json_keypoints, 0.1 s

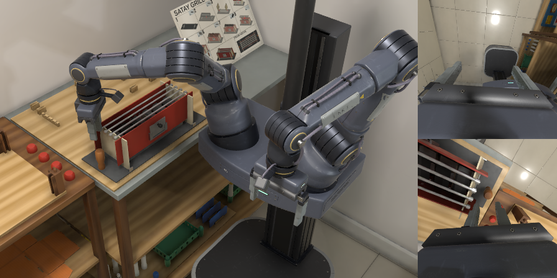R 392 -408 162, 0 1 -100, 86 50 0, 33. L 386 222 275, 0 0 -100, 0 -100 0, 110. Base. Camera 1134 625 1178, -59 -48 -64, -64 77 2
{"right": {"points": [392.2, -409.5, 281.9, 369.2, -421.9, 161.7, 415.2, -395.1, 162.0]}, "left": {"points": [386.6, 222.4, 395.5, 386.3, 157.4, 275.5, 386.3, 287.4, 275.5]}, "base": [0.0, 0.0, 0.000]}

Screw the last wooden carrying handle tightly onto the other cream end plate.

{"right": {"points": [381.5, -428.4, 311.3, 344.6, -456.3, 191.2, 417.8, -398.6, 191.5]}, "left": {"points": [386.5, 222.2, 395.6, 386.2, 157.4, 275.5, 386.2, 287.4, 275.6]}}
